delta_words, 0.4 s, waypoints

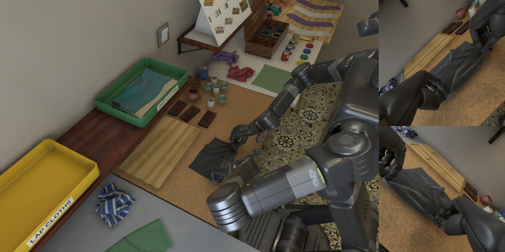R 224 1020 851, -3 100 -2, -94 -2 33, 0, tips 15 52 120, 26 54 125, 2 51 124, -13 48 122, -28 51 109. L 139 1017 678, 0 100 3, 75 2 -66, 0, tips 13 -50 120, 24 -54 125, 4 -58 125, -13 -50 122, -28 -52 109. Base. Camera 1047, 0 72 70, 100 0 0

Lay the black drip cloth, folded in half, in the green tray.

R right 11 down 4 near 7 tipaway 0t505520487i494482491m502492496r500500500l500502500 L right 16 down 9 near 9 tipaway 0t506478487i496517492m501511495r500498500l500500500 B500500500
